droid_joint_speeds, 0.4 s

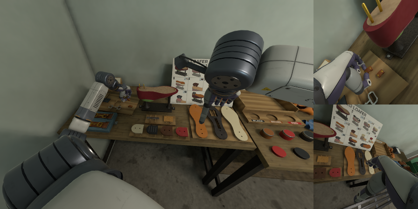R joints 110 7 -83 107 -104 100 -82, 444 83 263, 0 0 -100, 100 0 0, 96, tips 15 -12 123, 21 106 124, 4 106 125, -13 107 122, -28 104 102. L joints 1 49 31 99 50 -86 -3, 461 573 47, -4 -2 -100, -98 -18 4, 2, tips 18 -34 106, 18 -57 108, 6 -44 64, -10 -41 57, -21 -41 52. Torso joints 593. Base. Head 38 42. Camera 117 51 532, 59 46 -66, 61 -79 0

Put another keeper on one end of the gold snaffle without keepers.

[0.00, 0.00, 0.00, 0.00, 0.00, 0.00, 0.00, 0.00, 0.000, 0.000, 0.000, 0.000, 0.000, 0.000, 0.000, 0.000, 0.000, 0.000, 0.000, 0.000, 0.000, 0.000, 0.000, -0.60, -0.27, 0.79, 0.45, 0.02, -0.22, -0.04, 1.00, 0.000, 0.000, 0.000, 0.000, 0.000, 0.000, 0.000, 0.000, 0.000, 0.001, -0.004, -0.002, 0.000, 0.000, 0.000, 0.000, 0.000, 0.000, 0.000, 0.00, 0.00]
